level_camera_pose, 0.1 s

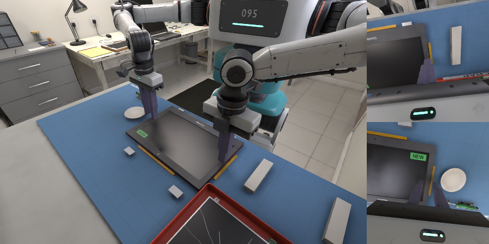R -133 398 577, 0 100 0, -73 0 69, 32. L 103 398 352, 0 100 0, 73 0 -69, 0. Base. Camera 443, -1 61 79, 100 2 0
R467599394500600500427500569032 L526599338500600500573500431000 B500500500

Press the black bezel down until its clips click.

L526600338500600500573500431000
